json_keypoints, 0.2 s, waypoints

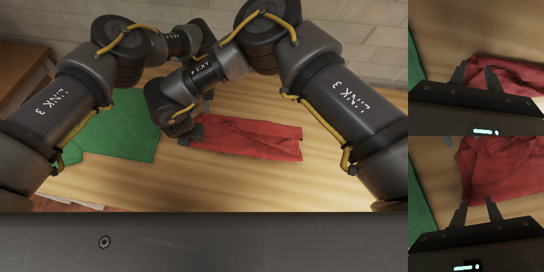R 446 42 51, 27 -13 -95, -19 -98 8, 42. L 577 15 46, -17 -5 -98, -19 -98 8, 43. Base. Head 0 60. Camera 117 0 646, 50 0 -87, 0 -100 0
{"right": {"points": [413.7, 57.6, 165.7, 452.1, 72.5, 48.7, 440.5, 11.4, 53.8]}, "left": {"points": [596.6, 20.5, 164.0, 570.8, -16.2, 48.3, 582.6, 45.2, 43.2]}, "base": [0.0, 0.0, 0.000], "head": [0.000, 1.052]}

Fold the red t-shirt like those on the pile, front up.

{"right": {"points": [415.7, 66.3, 157.3, 454.3, 81.6, 40.5, 442.6, 20.5, 45.2]}, "left": {"points": [593.1, 18.8, 158.7, 567.2, -17.9, 43.1, 579.0, 43.5, 38.0]}, "base": [0.0, 0.0, 0.001], "head": [-0.003, 1.051]}
